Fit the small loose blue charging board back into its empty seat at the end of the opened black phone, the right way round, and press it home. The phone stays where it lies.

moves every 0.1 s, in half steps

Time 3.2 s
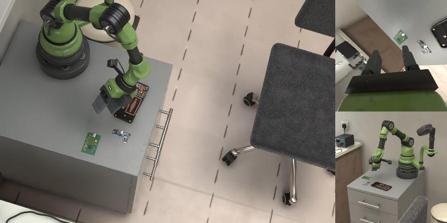C566 R491897419445572458565568533052

R506526490527434536500
R508526489528434537500
R510524488528434537500
R512524487526434538500
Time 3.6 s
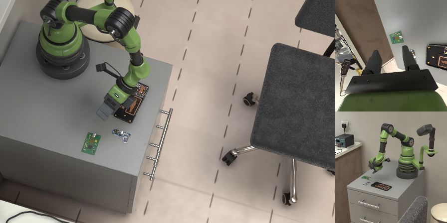C566 R492901417448568448528571565052

R511524486527434540500
R513524487527436540500
R515526486527436540500
R517526485525436541500
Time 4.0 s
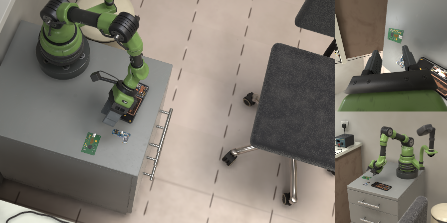C566 R494906415454565440483560578052

R518526487525434541500
R518528487523434542500
R519528488523436542500
R521528487522436543500
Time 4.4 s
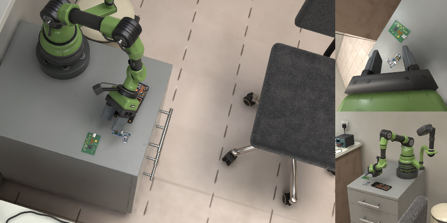C566 R498911412463564433439538570052

R521530487522436543500
R521530489521438541500
R520530490518440540500
R517526494515448535500
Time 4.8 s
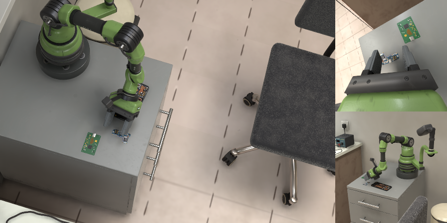C566 R501916410473564428411512544052

R513520495512458528500
R510514497509472518500
R506506499505486509500
R502502499
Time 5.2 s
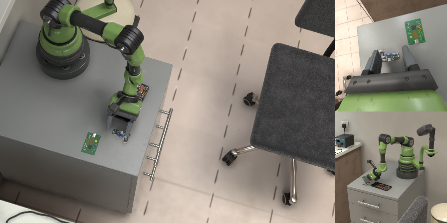C566 R503918410478565427404500529052

hold
hold
R500500500500500500481
R502504499
R502506499
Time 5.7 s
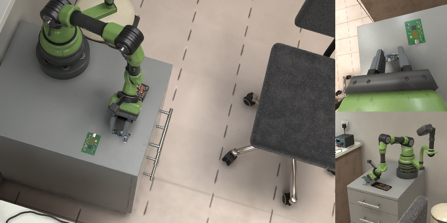C566 R503918410478565427404500529033

R502508499
R502510499500498500500
R502510499
R500510500
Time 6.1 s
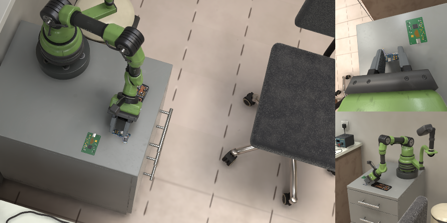C566 R503920410478565427404500528033

R500508500
R500508500
R500508500
R500506500
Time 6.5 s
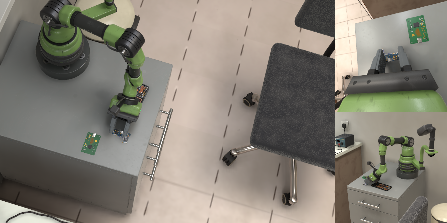C566 R503922410478565427404500528033

R500500500
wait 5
R500500500500500500497
hold
R500500500500500500497
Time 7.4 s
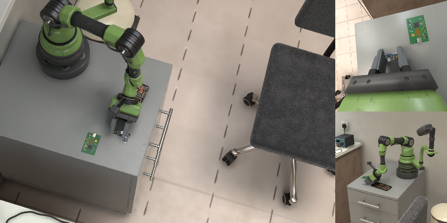C566 R503922410479565427404500528030

hold
R500500500500500500497
hold
R500500500500500500497
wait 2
R500496500497508499500
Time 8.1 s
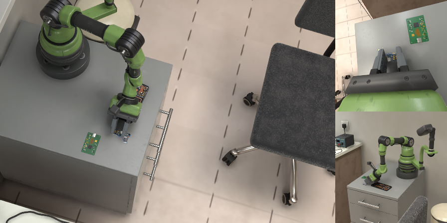C566 R503922410479565427404500528025

R499490503496520496500
R496486504489538492500
R494486505486556489500
R493486508483568488500
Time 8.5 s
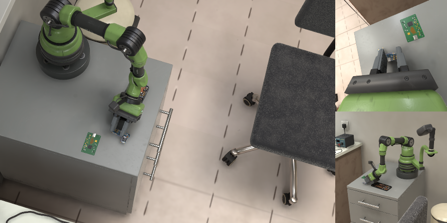C566 R502919410467562429412506546025

R494488510482574487500
R496488513485574488500
R496490515485576488500
R498490514485576488500
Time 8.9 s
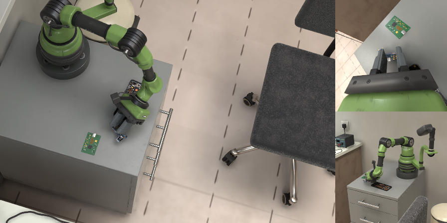C566 R502917412442559444442518579025

R498492514486576489500
R501492515487576488500
R502494517488578490500
R504494516490578489500
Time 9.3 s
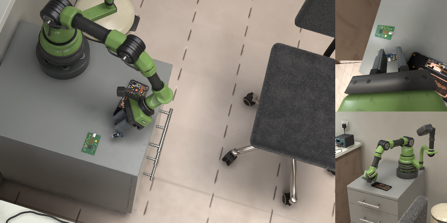C566 R502916415426560470485528595025

R505494515490578489500
R506494517493576490500
R508496516495576489500
R508496516496578488500
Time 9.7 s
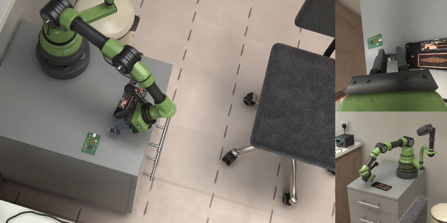C566 R503915418423564504532532589025

R510498515496578488500
R512498514499578489500
R512500514501576488500
R513500513502576486500
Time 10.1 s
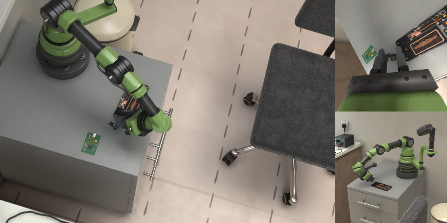C566 R505914420438569537571530564025

R513502513504576485500
R513502512505578484500
R512504510507576483500
R513506507509576482500
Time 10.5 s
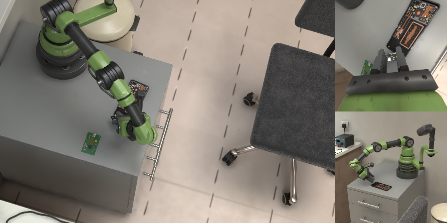C566 R507915423469572561595520525025

R513506507510576479500
R512508505511574477500
R508508503512570476500
R506510499510558479500
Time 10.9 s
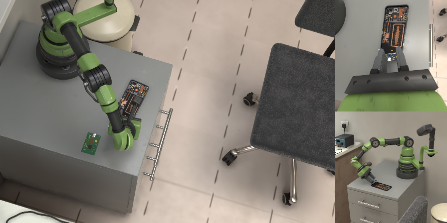C566 R509916424509569572598507482025

R505510497507544483500
R504508498505528488500
hold
hold
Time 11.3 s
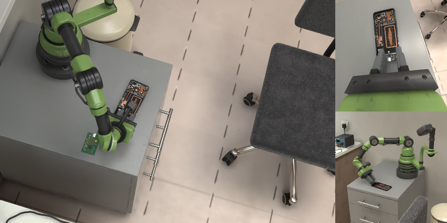C566 R509918423529565570592500462025

hold
R499500503
R501502506
R502502513
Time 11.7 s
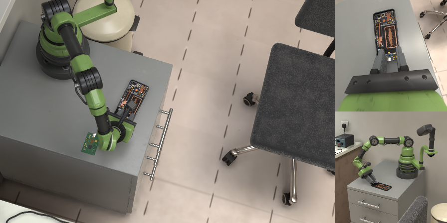C566 R509918424529565570592500461025

R503502514
R503502514500502500500
R501506511
R501506506
